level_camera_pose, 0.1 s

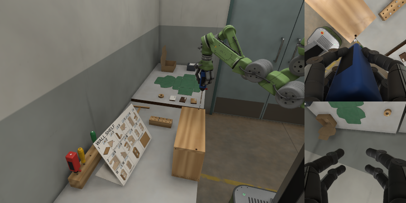R 400 379 1487, -51 58 64, -54 36 -76, 40, tips 19 -28 146, 18 28 147, -18 28 147, -18 -28 147. L 320 486 1049, 2 100 0, -49 1 87, 21, tips 19 18 145, 18 -19 145, -18 -17 145, -18 17 145. Base. Camera 916, 0 51 86, 100 1 0
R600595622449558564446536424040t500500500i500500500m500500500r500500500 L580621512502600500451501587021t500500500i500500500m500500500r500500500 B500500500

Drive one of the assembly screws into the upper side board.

Rt500499500m500501500 L578622511502600501451500587006t498468482i503549461m504544470r504456471
